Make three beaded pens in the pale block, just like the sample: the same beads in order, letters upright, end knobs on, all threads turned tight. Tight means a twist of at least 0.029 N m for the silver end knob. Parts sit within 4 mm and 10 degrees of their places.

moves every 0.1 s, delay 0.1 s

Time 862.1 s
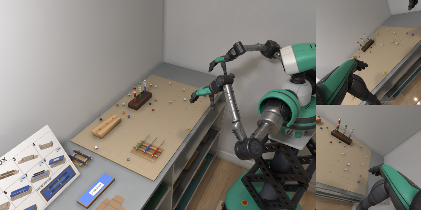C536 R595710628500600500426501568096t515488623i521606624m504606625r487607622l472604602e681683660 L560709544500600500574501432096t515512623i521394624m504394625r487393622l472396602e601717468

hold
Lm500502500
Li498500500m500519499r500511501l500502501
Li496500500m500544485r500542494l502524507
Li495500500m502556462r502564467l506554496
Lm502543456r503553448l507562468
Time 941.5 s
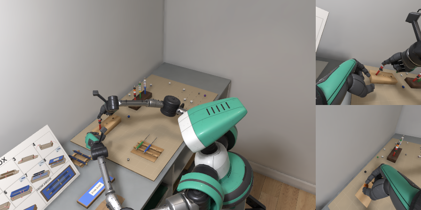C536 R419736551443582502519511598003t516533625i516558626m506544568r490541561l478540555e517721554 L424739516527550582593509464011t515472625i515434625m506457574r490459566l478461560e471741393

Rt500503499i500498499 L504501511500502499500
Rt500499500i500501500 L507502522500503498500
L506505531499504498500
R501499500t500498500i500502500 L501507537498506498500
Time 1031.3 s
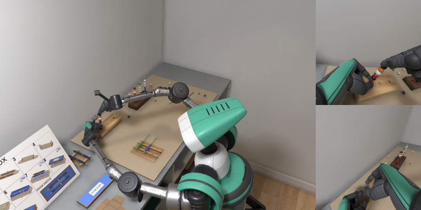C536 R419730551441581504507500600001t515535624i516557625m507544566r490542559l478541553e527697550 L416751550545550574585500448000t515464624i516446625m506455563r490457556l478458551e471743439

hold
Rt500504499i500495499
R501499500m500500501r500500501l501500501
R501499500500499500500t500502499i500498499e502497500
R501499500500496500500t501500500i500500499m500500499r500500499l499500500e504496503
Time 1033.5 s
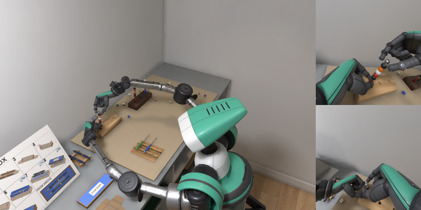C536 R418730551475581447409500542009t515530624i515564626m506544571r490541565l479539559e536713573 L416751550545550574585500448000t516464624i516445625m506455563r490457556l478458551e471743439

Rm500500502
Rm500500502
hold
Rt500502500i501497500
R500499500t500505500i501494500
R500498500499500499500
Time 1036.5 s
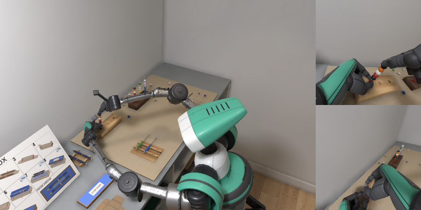C536 R419730551442581508513500599001t515535624i516557626m507545563r490543556l478542550e525697548 L416751550545550574585500448000t516464624i516446625m506455563r490457556l478458551e471743439

R500499499500497500500t501503499i501497499
R501499500500493500500t500499500i500501500
R501499503500480500500t500499500i500501500
R500499505500466500500t500498500i500502500
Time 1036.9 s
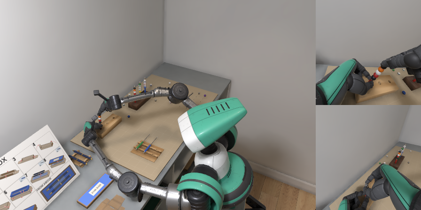C536 R419730551442581505508500600002t515534624i516558626m507545563r490543556l478542550e527696550 L416751550545550574585500448000t516464624i516446625m506455563r490457556l478458551e471743439

R500500506499458500500t500498500i500502500e531509546
R499501505499454500500t500495500i499506500m500500501r500500501l500500501e526516541
R498500503500455500500t500496500m500498504r500498504l500499503
R497500503500457500500t500499500m500499507r500499504l501497504
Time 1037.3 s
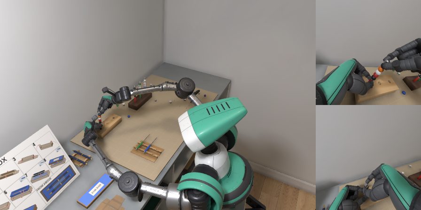C536 R419730551449581472452501588007t515531624i516560626m507545563r490543556l478542551e538700567 L416751550545550574586500448000t515464624i516446625m506455563r490457556l478458551e471743439

R497500503499462501500m500499505r500498507l500499504
R497500504499468502500t500501500l500499502
R498499502499479502500m499500502r500500504l500500502
R499500500500491501500r500500502
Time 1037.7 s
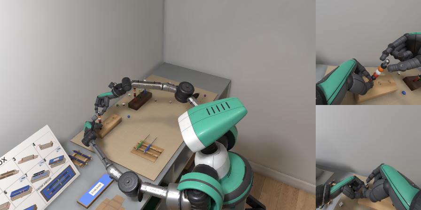C536 R419730552472581449413501549009t515530624i515565626m507543569r490540563l478540555e537712573 L416751550545550574586500448000t516464624i516446625m506455563r490457556l478458551e471743439

R500499499500498500500m500500502r500500502l501500502
R501500500m500500502
Rt500501500i500497499m500500504l501500503
Rt500505500i501493500
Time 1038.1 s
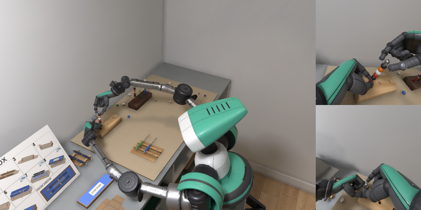C536 R419730551476581446409500541009t515530624i515565626m506543571r490540565l479539557e535713573 L416751550545550574585500448000t516464624i516445625m506455563r490457556l478458551e471743439

R500498499500501500500
R500498499t500504500i500495500
R500499499500501500500t500504500i501493500
Rt500501500i500496499
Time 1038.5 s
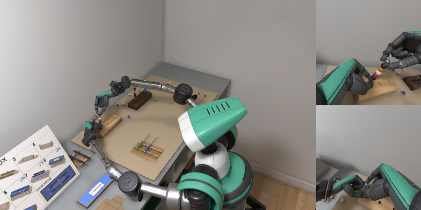C536 R419730552475581446409500542002t515534624i516559626m506543574r490540566l479539559e535713573 L416751550545550574585500448000t516464624i516446625m506455563r490457556l478458551e471743439

R501499500500502500500t500505498i501492497m500500499r500500499l500500499
R501500500500510500500t501509497i502491496m500500497r500500497l500500497
R502500499500520500500e513482501
R504499497500529500500t501510497i501491497m500500497r500500497
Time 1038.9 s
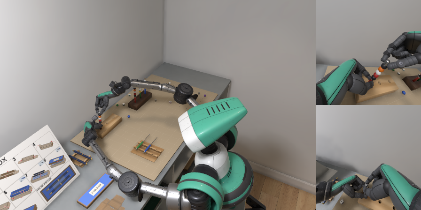C536 R419730552472581448413501549001t515534624i516556626m506543573r490540565l479539558e537712573 L416751550545550574585500448000t516464624i516446625m506455563r490457556l478458551e471743439

R504499496500536500500i501491497m500500497r500500497l501501498
R503499496500536500500m500500497l501501498
R502499497501532500500t502509498m500500497r500500497l501501498e491479477
R501499498501521500500m500500497r500500497l500500498
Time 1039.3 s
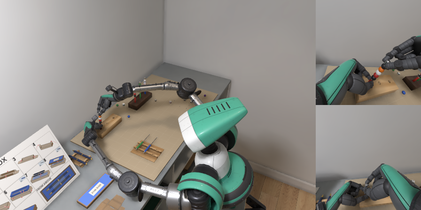C536 R419730551453581464440501580000t514535624i516557626m506544570r490540561l479540556e539701569 L416751550545550574585500448000t515464624i516446625m506455563r490457556l478458551e471743439

R500499499500509500500
Rt502507498i501493498m500500497r500501498l500500498
R501499500500500499500t501504499i500495499m500501498l500501499
Rm500501500r499502500
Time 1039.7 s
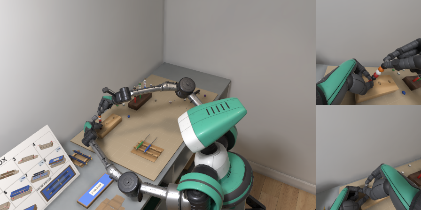C536 R419730551445580477462500593000t515535624i516557626m506544566r491540558l479540553e537698565 L416751551545550574585500448000t515464624i516446625m506455563r490457556l478458551e471743439

Rt501504499r499501501l500500501
R501499499500510500500i501494498m500500502r500500502l500499502
R501500498500525500500
R501499495500533500500e477491463
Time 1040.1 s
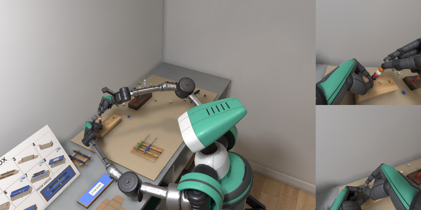C536 R419730551446581478464501593001t515534624i516557626m506545566r490542559l479541553e536697563 L416751550545550574585500448000t515464624i516446625m506455563r490457556l478458551e471743439

R500499494500534500500t502506498i501494498e472497458
R500499496501525500500t502507498i501493498e478505470
Rt502509498i501492498m500500499r499501499l500501499e489505487
Rt501506498i501494498
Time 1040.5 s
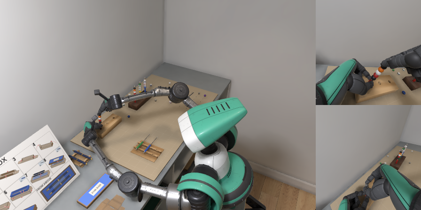C536 R419730551442581506511500599001t515534624i516557626m506544567r490541560l478540554e526696549 L416751550545550574585500448000t515464624i516446625m506455563r490457556l478458551e471743439

Rt501505499i501495499
Ri501495498m500500501l501499501
Rr500499501
hold
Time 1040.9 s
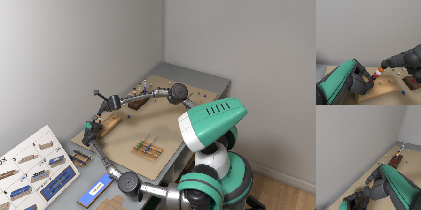C536 R419730551442581508513500599001t515534624i516557626m506544566r490542559l478541554e525697548 L416751550545550574585500448000t515464624i516446625m506455563r490457556l478458551e471743439

R501499499
hold
hold
R500499500500497500500t501504499
R500499501500492500500t500502499i500498499
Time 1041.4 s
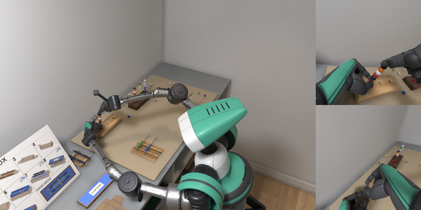C536 R419730551442581508513500599001t515535625i516557626m506544567r490541560l479540554e525697548 L416751550545550574585500448000t515464624i516446625m506455563r490457556l478458551e471743439

R501499503500479500500t500499500i500501500
R500500504499466500500t500499500e528502541 Lt502474489i504522490
R500500505499458500500t500498500i500502500e529509544
R499500504500454500500t500498500i500502500e526518541
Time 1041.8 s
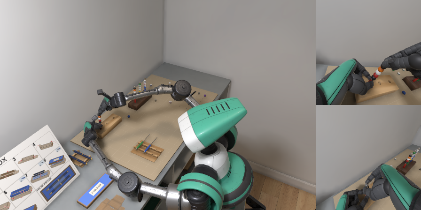C536 R419730551442581490483500599003t515533625i516558626m506545567r490541560l479540554e532697559 L416751550545550574586500448000t515464624i516445625m506455563r490457556l478458551e471743439

R498500504500455500500t500496500i499504500e516525533
R497500504500457500500i499506500m500500502r500500502l500500502e505528522 Lt503476489i503524488
R497499504499462501500t500498500i499506499r500498503l500500503
R497500503499469502500i499502500m500500502r500498503
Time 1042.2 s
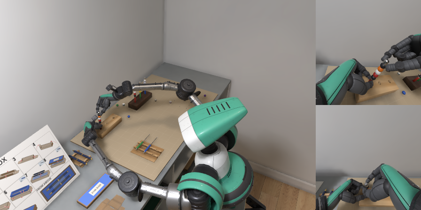C536 R419730551462582457426501567009t515530625i515562626m506544568r490541560l479540555e539706572 L416751550545550574586500448000t515463624i517445626m506455563r490457556l478458551e471743439

R498500501499480502500m500500502r500499503
Ri500499500m500500502l500500502 L500499500
R501499500m500500502
R501499500500500500500m500500502r500501502
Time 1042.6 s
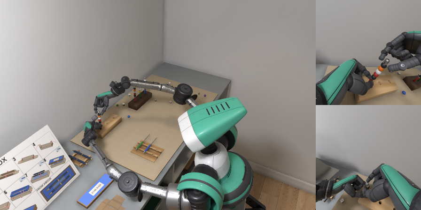C536 R418730551475581446409500542010t515529625i515565626m507544570r490539564l478540557e536713573 L416752550545550574585500448000t516463623i519445626m506455562r490457556l478458551e471743439

Rm500500502
Rl501499501
R500499501m500500502 Lt503476490
R499498503
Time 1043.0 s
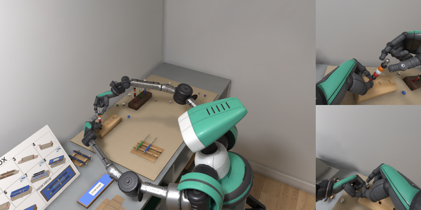C536 R419730551475581446409500542010t515529625i515565625m507544573r490540566l478540559e536713573 L416752550545550574585500448000t516463623i519445626m506455562r490457556l478458551e471743439

Rm500499501
hold
hold
hold
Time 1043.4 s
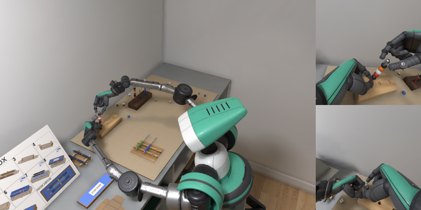C536 R418730552475581446409500542010t515529625i515564625m507544574r490540566l479539560e535713573 L416752550545550574585500448000t516463624i519445626m506455562r490457556l478458551e471743439

Lt504476489i502524488
hold
hold
hold
hold
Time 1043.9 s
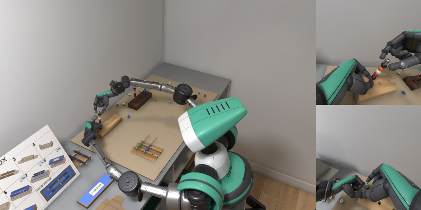C536 R418730552475581446409500542010t515529625i515564625m507543574r490540566l479539560e535713573 L416752550545550574585500448000t516463624i517445626m506455562r490457556l478458551e471743439

R501499501
hold
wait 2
R500500501t500505500i500496500
R499501501501501499500t500506500i500495500
